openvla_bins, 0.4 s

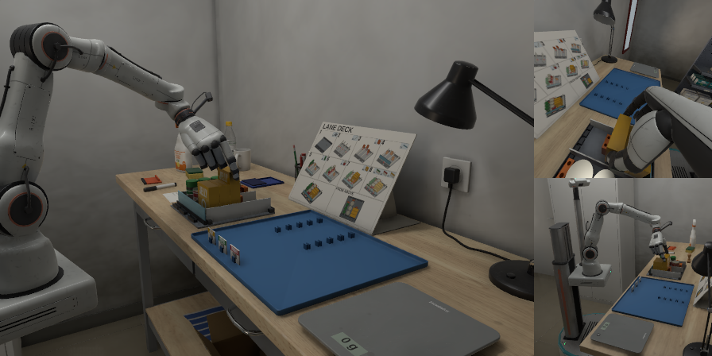R -121 -21 1302, 37 84 41, 50 19 -85, 55, tips 21 14 177, 21 117 178, 9 64 89, -14 60 79, -31 59 73. Base. Camera 423, -2 -97 -23

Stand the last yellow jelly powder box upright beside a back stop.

129 148 133 128 128 128 74 128 128 128 128 128 128 128 128 128 128 128 128 128 128 128 128 128 128
